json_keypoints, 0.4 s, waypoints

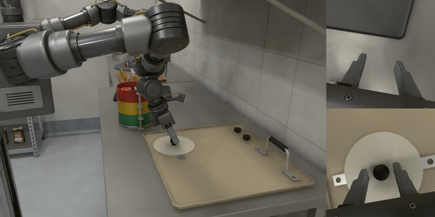R 516 -228 40, 40 -6 -91, -14 -99 0, 43. L 660 262 148, 1 0 -100, 91 -41 1, 49. Base. Camera 133 -1055 484, 36 87 -35, 92 -38 0
{"right": {"points": [467.7, -221.0, 149.1, 520.5, -197.2, 39.5, 511.5, -259.0, 39.5]}, "left": {"points": [659.1, 261.8, 267.8, 691.3, 247.5, 148.0, 628.6, 275.9, 147.6]}, "base": [0.0, 0.0, 0.000]}

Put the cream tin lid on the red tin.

{"right": {"points": [467.6, -220.9, 137.2, 520.5, -197.1, 27.6, 511.5, -259.0, 27.6]}, "left": {"points": [659.2, 261.9, 267.8, 691.2, 247.1, 148.1, 628.9, 276.4, 147.6]}, "base": [0.3, 0.0, 0.000]}
